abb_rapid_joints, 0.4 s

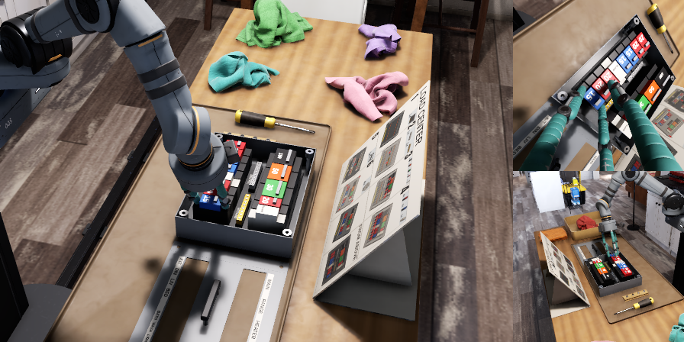R joints -20 47 48 100 17 59 -68, 555 17 931, 0 47 -88, 0 88 47, 51. Torso joints 827. Base. Camera 836 -934 1837, -15 75 -65, 97 22 3
MoveAbsJ [-19.9,46.7,48.0,100.3,17.5,58.7,-67.9], vmax, fine, tool0;
g_MoveTo 51.2;
Set_torso [827.2];
Set_base [0.0,0.0,0.0];

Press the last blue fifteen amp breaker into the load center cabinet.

MoveAbsJ [-19.9,46.7,49.8,99.8,18.4,57.4,-68.4], vmax, fine, tool0;
g_MoveTo 11.9;
Set_torso [826.3];
